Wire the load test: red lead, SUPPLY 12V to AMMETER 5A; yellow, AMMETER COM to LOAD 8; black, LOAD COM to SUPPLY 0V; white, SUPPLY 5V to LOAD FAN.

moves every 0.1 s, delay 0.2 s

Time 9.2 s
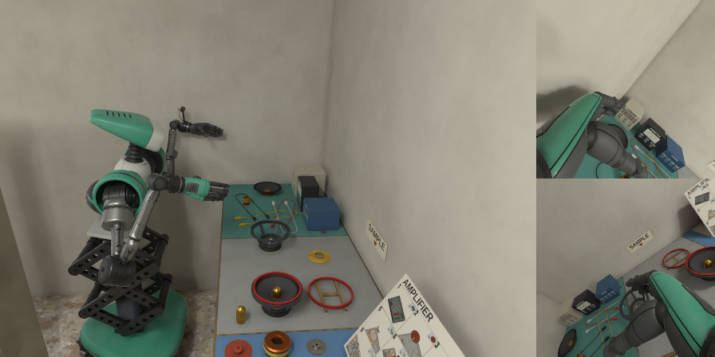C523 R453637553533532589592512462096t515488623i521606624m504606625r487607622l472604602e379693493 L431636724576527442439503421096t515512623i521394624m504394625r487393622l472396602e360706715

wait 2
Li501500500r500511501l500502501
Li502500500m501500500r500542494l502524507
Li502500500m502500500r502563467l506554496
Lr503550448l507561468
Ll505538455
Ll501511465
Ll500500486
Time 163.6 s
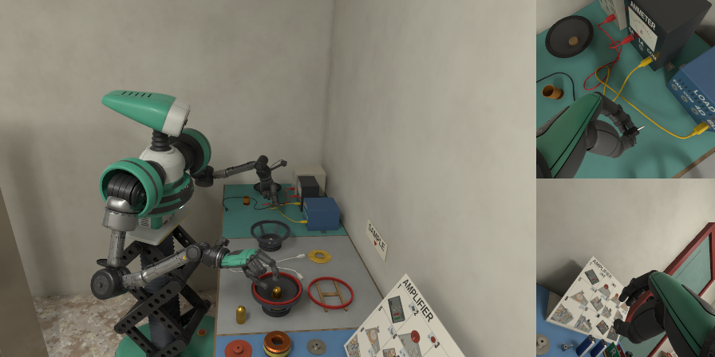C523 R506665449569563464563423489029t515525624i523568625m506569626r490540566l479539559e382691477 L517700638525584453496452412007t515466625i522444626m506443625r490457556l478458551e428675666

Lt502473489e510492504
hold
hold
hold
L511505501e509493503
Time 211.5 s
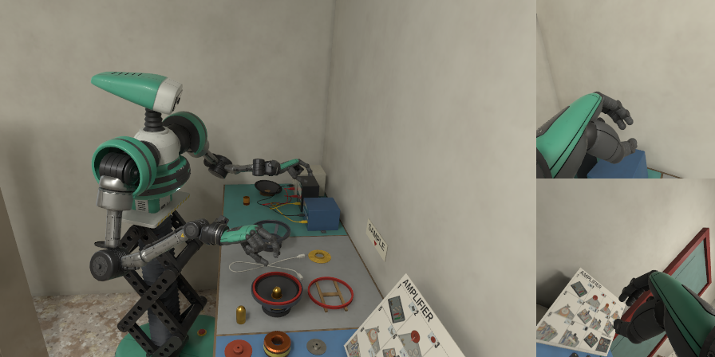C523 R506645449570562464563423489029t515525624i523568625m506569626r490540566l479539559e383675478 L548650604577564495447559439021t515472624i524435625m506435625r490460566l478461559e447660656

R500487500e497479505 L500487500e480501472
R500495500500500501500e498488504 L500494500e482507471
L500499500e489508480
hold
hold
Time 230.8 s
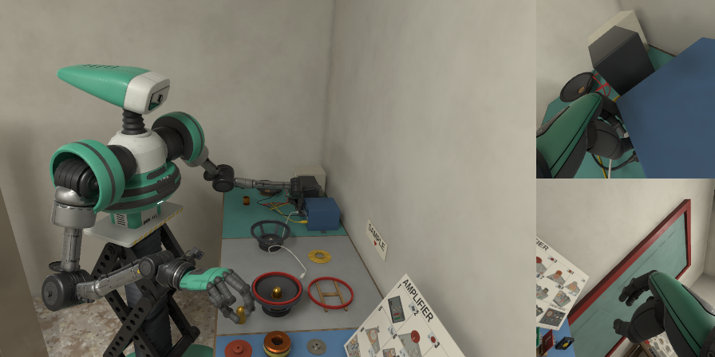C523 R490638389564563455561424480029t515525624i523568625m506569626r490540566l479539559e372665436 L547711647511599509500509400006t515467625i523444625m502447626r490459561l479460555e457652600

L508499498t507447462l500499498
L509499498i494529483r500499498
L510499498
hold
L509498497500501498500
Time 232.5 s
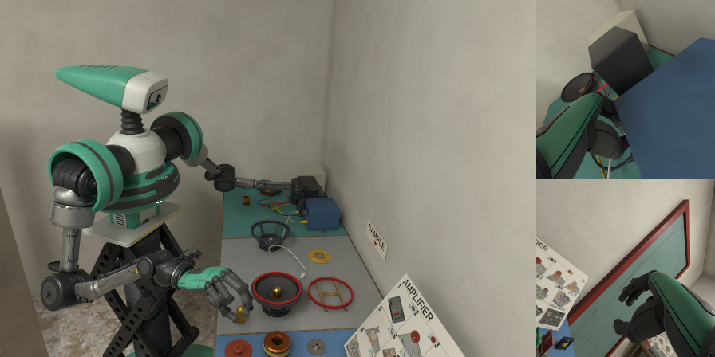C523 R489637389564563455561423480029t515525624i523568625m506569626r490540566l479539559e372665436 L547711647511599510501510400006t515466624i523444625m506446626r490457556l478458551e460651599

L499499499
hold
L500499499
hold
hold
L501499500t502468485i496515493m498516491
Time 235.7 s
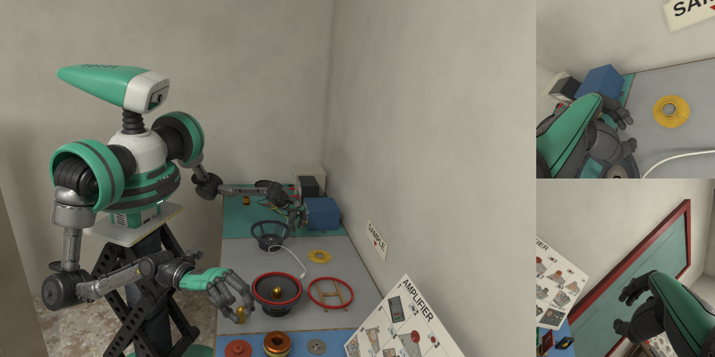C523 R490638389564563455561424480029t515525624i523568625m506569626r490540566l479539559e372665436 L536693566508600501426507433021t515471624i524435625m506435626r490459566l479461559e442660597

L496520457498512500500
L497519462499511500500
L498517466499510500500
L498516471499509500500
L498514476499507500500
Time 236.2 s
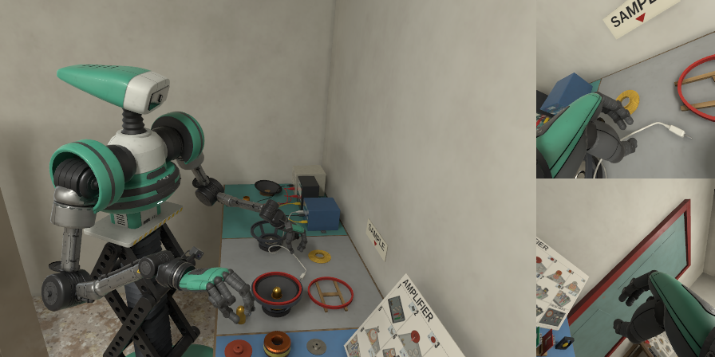C523 R490638389564563455561424480029t515525624i523568625m506569626r490540566l479539559e372665436 L534703544507600499413506451021t515471624i524435625m506435626r490459566l479461559e444663589

L498509486499504500500
hold
hold
L500499501500500500500
L500500501500501500500
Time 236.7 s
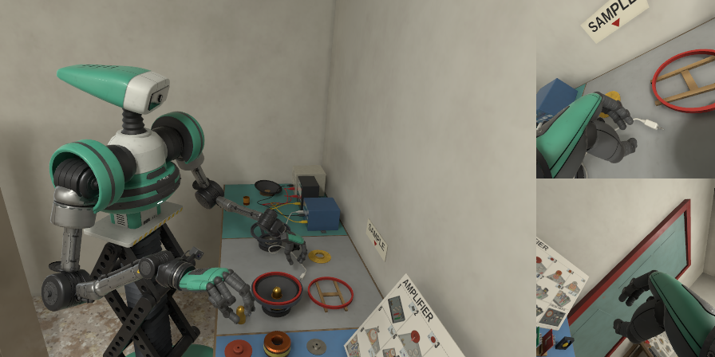C523 R490638389564563455561424480029t515525624i523568625m506569626r490540566l479539559e372665436 L534708535507600497409505459021t515471624i524435625m506435626r490459566l479461559e444664585

L502502499500507500500
L505504497500514500500
L507505497499518500500
L507505496499519500500
L507504496499520500500
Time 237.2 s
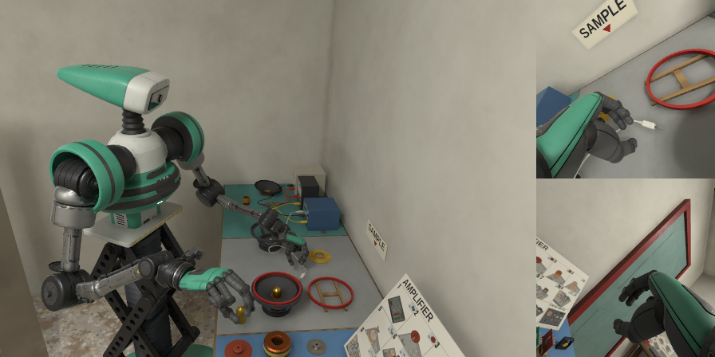C523 R490638389564563455561424480029t515525624i523568625m506569626r490540566l479539559e372665436 L535709534506600497404505471021t515471624i524435625m506435626r490459566l479461559e445663587

L507504496498520500500e509489517
L506504496498519500500e510488517
L506505496498519499500
L507505496498520499500
L506506496498520499500
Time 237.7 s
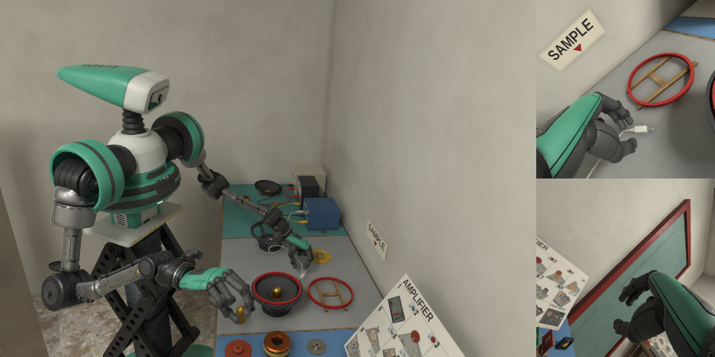C523 R490638389564563455561424480029t515525624i523568625m506569626r490540566l479539559e372665436 L538712532504600493400504506021t515471624i524435625m506435626r490459566l479461559e449659595

L505506496498519499500
L503508497498518499500
L502510499498515499500
L501511500499511499500
L500512500499506500500
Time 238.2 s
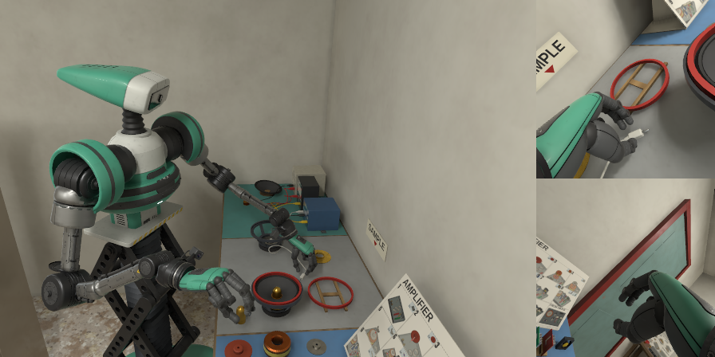C523 R490638389564563455561424480029t515525624i523568625m506569626r490540566l479539559e372665436 L541716530502599489408506539021t515471624i524435625m506435626r490459566l479461559e455653600

L500511500
L500507499500500500500
hold
L499502500
hold
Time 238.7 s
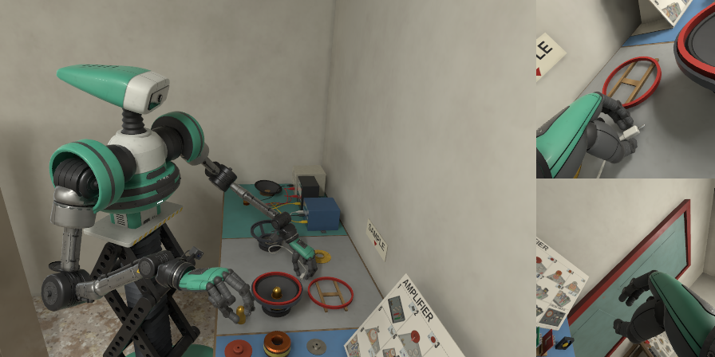C523 R490638389564563455561424480029t515525624i523568625m506569626r490540566l479539559e372665436 L541720530502599488411507546021t515472624i524435625m506435626r490459566l479461559e457652600

Lt501497500i500502500m500504500
L500502500t500496500i500505500m500506500
Lt500495500
Lt500495500i500505500m500506500
Lt500494500i500505500m500506500
Lt500494499i500505500m500506499
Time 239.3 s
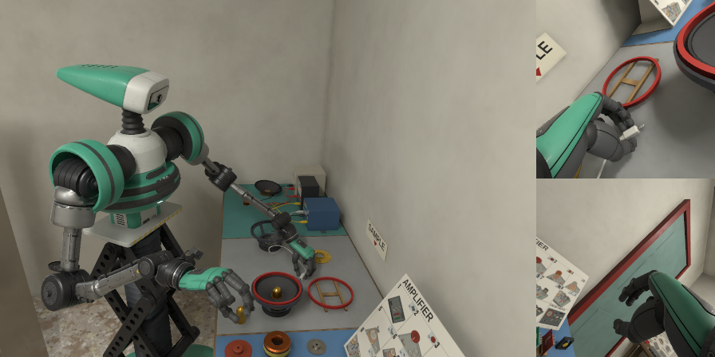C523 R490638389564563455561424480029t515525624i523568625m506569626r490540566l479539559e372665436 L541720530502599489411507546014t515470625i524440625m506441626r490459566l479461559e457652600

Lt500497499i500505500m500501499
Lt501495499i499501500m500502499
L500502501t501485496i498504498m499507497r500500499l500500499
Lt503476492i498508496m499511495r500500497l501500497
Lt503470488i498512494m499513493
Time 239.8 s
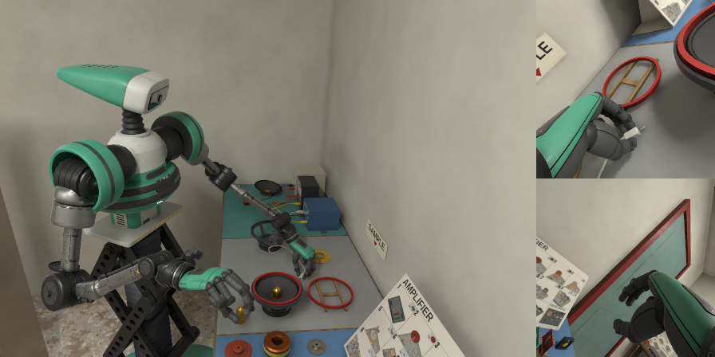C523 R490638389564563455561424480029t515525624i523568625m506569626r490540566l479539559e372665436 L541720530502599488411507546010t515469625i524444626m507444626r490459566l479461559e457652600

Lt503472489i498512495m499513493r500500497l501499497
Lr500500497l501500497
Ll500500498
Lr500500497l500500498
hold
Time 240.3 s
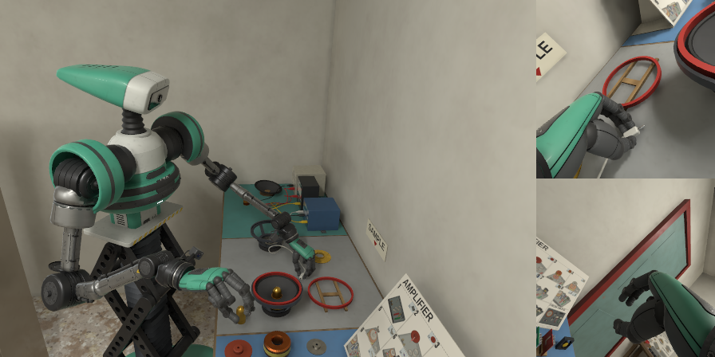C523 R490638389564563455561424480029t515525624i523568625m506569626r490540566l479539559e372665436 L541720531502599488411507546007t515467625i524444625m507445626r490459561l480461555e457652601

Lt502473489r499499497l500499498
hold
hold
Lr500499498l500499499
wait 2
L500500500
L500492500
L500482500
L501472502500499501500
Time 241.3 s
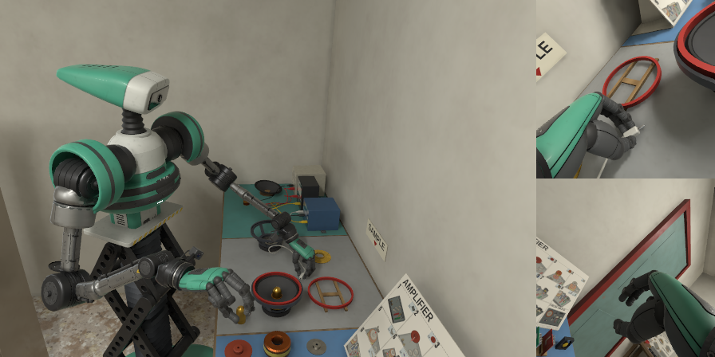C523 R490638389564563455561424480029t515525624i523568625m506569626r490540566l479539559e372665436 L541720531502599488411507546007t515467625i524444625m507445626r490458556l478459551e457652601

L501468504500497504500
L504469510501493508500
L506474516503489512500
L507478522505485515500
L508480527507482515500
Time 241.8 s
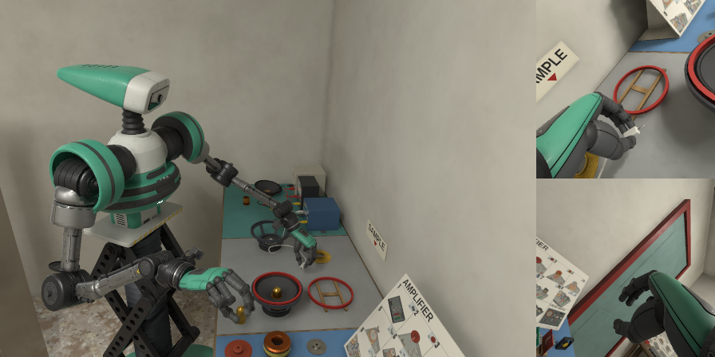C523 R490638389564563455561424480029t515525624i523568625m506569626r490540566l479539559e372665436 L542709532499599489410504543007t515467625i524444625m507445626r490458556l478459551e459648604

L508482536509479511500
L507484544512478506500
L506487551515479503500
L506489555516479500500
L504492557514478498500
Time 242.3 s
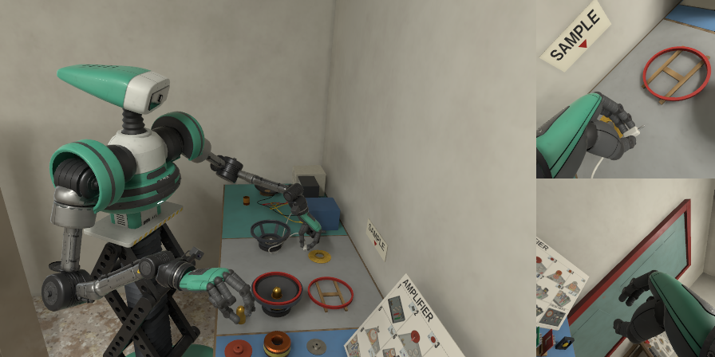C523 R490638389564563455561424480029t515525624i523568625m506569626r490540566l479539559e372665436 L545697549479598497402480507007t515467624i524444625m507445626r490458556l478459551e464643605

L500495556512477497500e496488515
L497497550509476496500e494489515
L494498544507475495500
L490499538506474494500
L488499535505474493500
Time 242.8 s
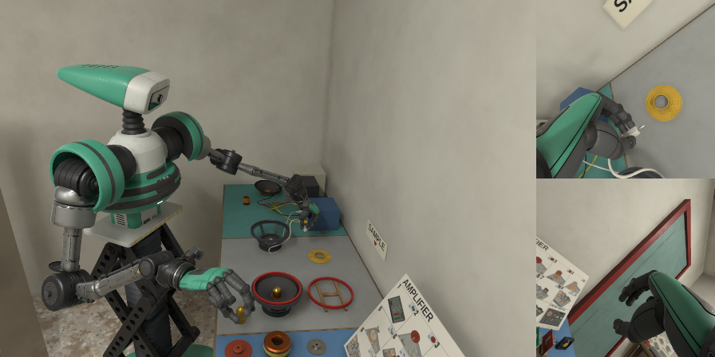C523 R490638389564563455561424480029t515525624i523568625m506569626r490540566l479539559e372665436 L546693575480597510407484468007t515467624i524444625m507445626r490458556l478459551e462637613

L487499532504474492500
L486499531504474492500
L485499532504474492500
L484500532503474492500
L482501531502475492500
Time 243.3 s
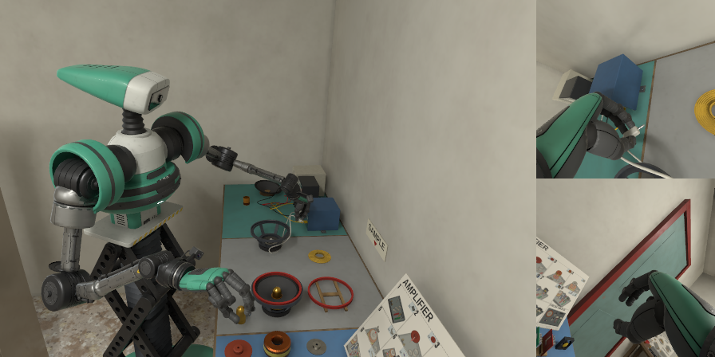C523 R490638389564563455561424480029t515525624i523568625m506569626r490540566l479539559e372665436 L542692594489599510430499428007t515467625i524444625m507445626r490458556l478459551e457636618

L480502530501476492500e486498508
L477503529501477493500e484497509
L475505527500479493500
L473507525500480494500
L473508523500482494500
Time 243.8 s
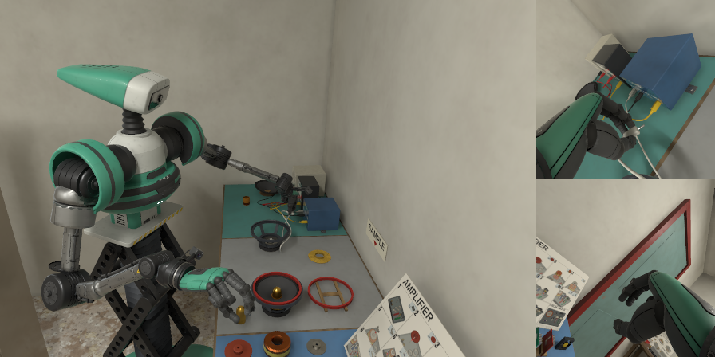C523 R490638389564563455561424480029t515525624i523568625m506569626r490540566l479539559e372665436 L532693612500599510473510404007t515467625i524444625m507445626r490458556l478459551e449635622

L473508521499483494500t501474490r500499499l500499500
L474508518499486494500
L484505511500491497500
L494502504
hold
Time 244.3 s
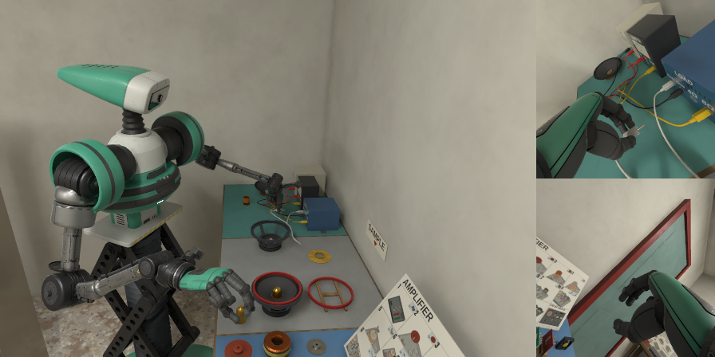C523 R490638389564563455561424480029t515525624i523568625m506569626r490540566l479539559e372665436 L519697623509599509505509401007t515467625i524444625m507445626r490457556l478458551e437637625

L501500499500500500500
hold
hold
hold
hold
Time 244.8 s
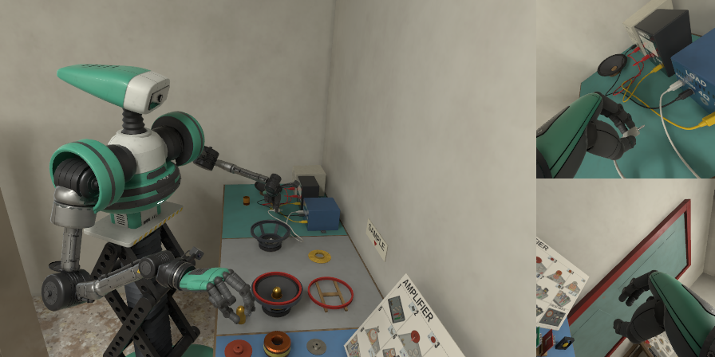C523 R490638389564563455561424480029t515525624i523568625m506569626r490540566l479539559e372665436 L517698624510599510509509401007t515467625i524444625m507445626r490457556l478458551e436638624

hold
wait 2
B498504500
B496509500
B493514500
B491518500
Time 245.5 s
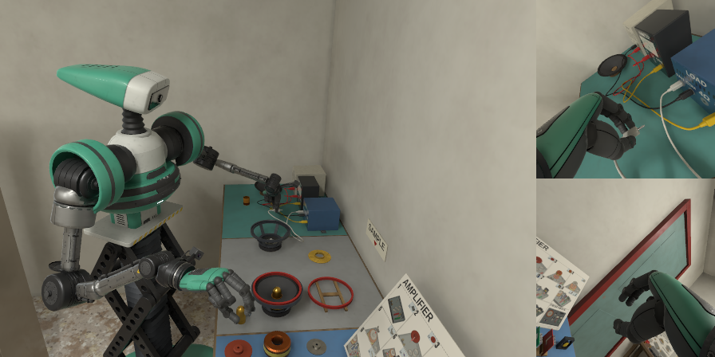C523 R490638389564563455561424480029t515525624i523568625m506569626r490540566l479539559e372665437 L517697625510599510509509401007t515467625i524444625m507445626r490457556l478458551e436638625

B488523500
B486527500
B485531500
B483534499
B482537499
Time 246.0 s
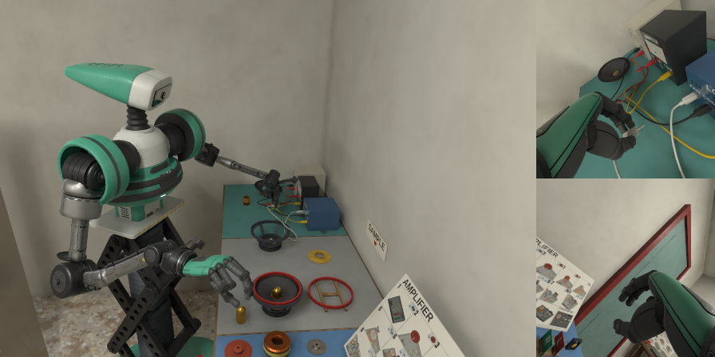C523 R489638402564563455561424480029t515525624i523568625m506569626r490540566l479539559e371665448 L516698637510599510509509401007t515467625i524444625m507445626r490457556l478458551e435638636

B480540500
B479542500
B478544500
B478545499
B478545500
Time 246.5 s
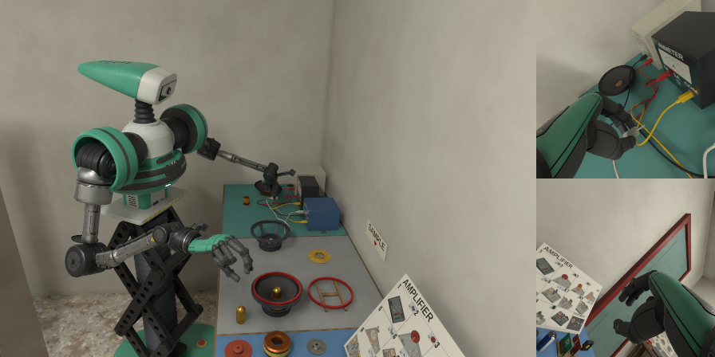C523 R488638422564563455561424480029t515525624i523568625m506569626r490540566l479539559e370665470 L515698657509599510508509401007t515467625i524444625m507445626r490457556l478458551e434638658

B478545500
B478544500
B478543499
B479541499
B481539500
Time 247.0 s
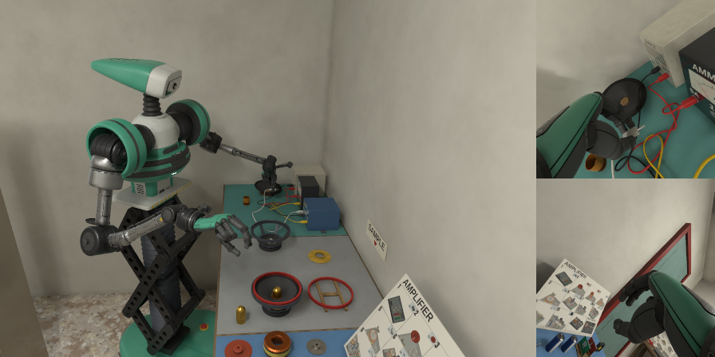C523 R486638451563563455561424480029t515525624i523568625m506569626r490540566l479539559e369665496 L514698686510599510508509401007t514467625i524444625m507445626r490457556l478458551e433638684

B482536500
B484533500
B485530500
B487526500
B489521500
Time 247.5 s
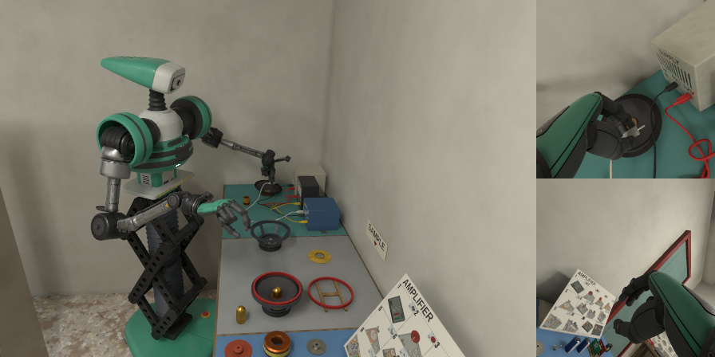C523 R485637472563563455561424480029t515525624i523568625m506569626r490540566l479539559e367665518 L513698707510599510508509401007t514467625i524444625m507445626r490457556l478458551e431638706

B492516500
B495511500
B497507500
hold
hold
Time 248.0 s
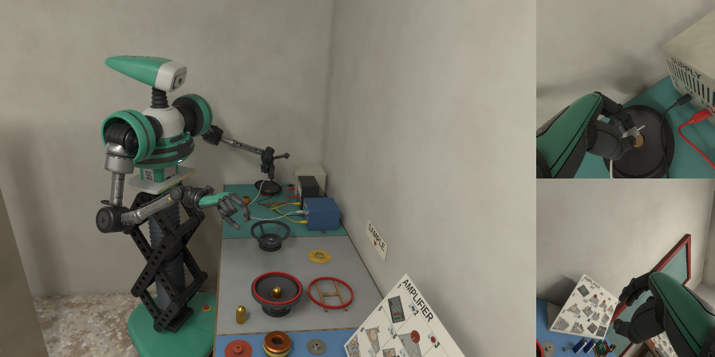C523 R484637483563563455561424480029t515525624i523568625m506569626r490540566l479539559e367665530 L512698718510599510508509401007t514467625i524444625m507445626r490457556l478458551e431638718

hold
hold
hold
hold
L507501511
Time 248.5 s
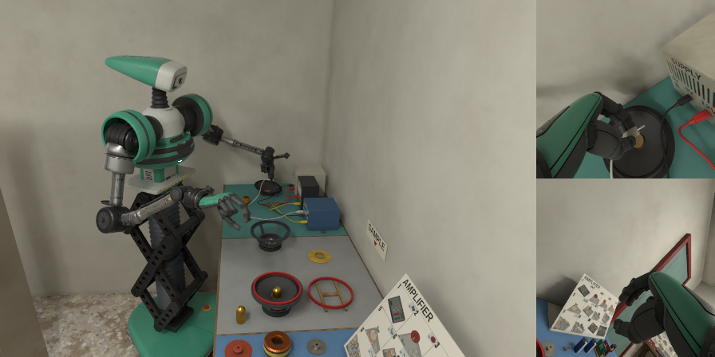C523 R484638482563563455561424480029t515525624i523568625m506569626r490540566l479539559e367665531 L512698718510599510508509401007t514467625i524444625m507445626r490457556l478458551e431638718

L513503522500501500500
L516503529
L516502530500501499500
L517502530500501499500e508494502
L517504528500502499500e511494501
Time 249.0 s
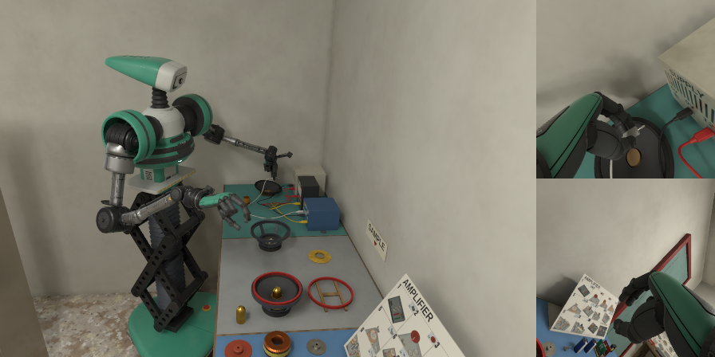C523 R484638483563563455561424480029t515525624i523568625m506569626r490540566l479539559e367665531 L517699727509599510507509401007t514467625i524444625m507445626r490457556l478458551e433637718

L518507523
L518511518500501499500
L516514510
L513515504
L508509500
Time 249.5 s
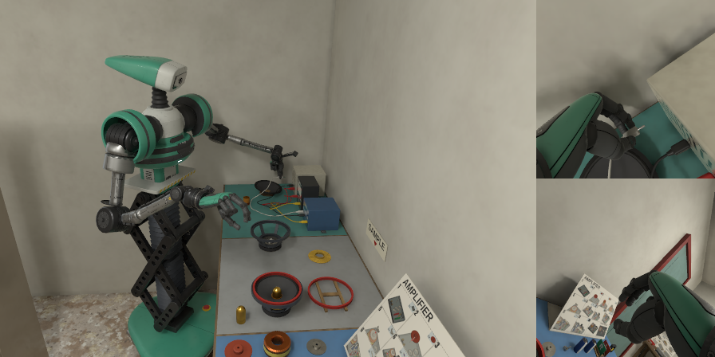C523 R484638483563563455561424480029t515525624i523568625m506569626r490540566l479539559e367665531 L526702738511599509505508401007t514467625i524444625m507445626r490457556l478458551e439636717

L502503500
hold
hold
L505504500500501500500
L511508500
